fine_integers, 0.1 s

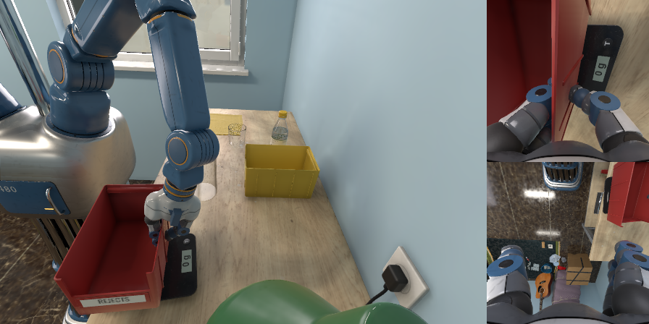R 441 81 431, 0 0 -100, 0 100 0, 115, tips 0 -72 116, 15 70 117, -15 70 117. L 327 425 136, 10 -34 -94, -27 90 -35, 0, tips 0 11 115, 17 -5 118, -14 -10 120. Camera 657 577 560, -82 2 -57, 0 100 4
44068,8133,43058,-21,-31415,1,11460,0,-7163,11576,1528,7044,11744,-1527,7044,11744,32693,42497,13617,-4438,30091,-5466,0,0,1100,11465,1671,-526,11834,-1397,-979,12038

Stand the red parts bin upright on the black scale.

44051,8107,43060,-20,-31419,-1,11460,0,-7162,11576,1527,7043,11744,-1527,7043,11744,32707,42483,13717,-4454,30064,-5594,0,-100,-792,9878,1769,1371,10535,-1621,751,11026
